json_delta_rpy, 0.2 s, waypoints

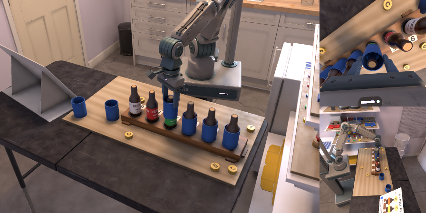R 559 -72 168, 0 0 -100, -66 -75 0, 58. Base. Camera 1541 107 851, -79 -18 -58, -21 98 -1

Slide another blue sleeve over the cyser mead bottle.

{"arm": {"position": {"x": -0.5, "y": -0.7, "z": -28.9}, "rotation": {"roll": -0.1, "pitch": -0.1, "yaw": 0.0}, "grip": 0.44}}
